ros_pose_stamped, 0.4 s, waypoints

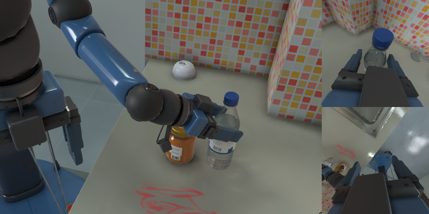R 638 21 1174, 0 0 -100, 0 -100 0, 94. L 544 453 983, 23 86 -45, 97 -26 0, 76. Camera 965 -1 1522, -65 41 -64, 51 86 3
right_pose: {position: {x: 0.6376, y: 0.0213, z: 1.1737}, orientation: {x: 1.000, y: 0.000, z: 0.000, w: 0.000}}
right_gripper: {position: 0.0940}
left_pose: {position: {x: 0.5435, y: 0.4526, z: 0.9830}, orientation: {x: -0.676, y: -0.519, z: -0.414, w: 0.320}}
left_gripper: {position: 0.0758}

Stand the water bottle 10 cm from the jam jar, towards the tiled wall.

right_pose: {position: {x: 0.6377, y: 0.0212, z: 1.1738}, orientation: {x: 1.000, y: 0.000, z: 0.000, w: 0.000}}
left_pose: {position: {x: 0.5412, y: 0.4405, z: 0.9895}, orientation: {x: -0.675, y: -0.519, z: -0.414, w: 0.320}}
left_gripper: {position: 0.0776}
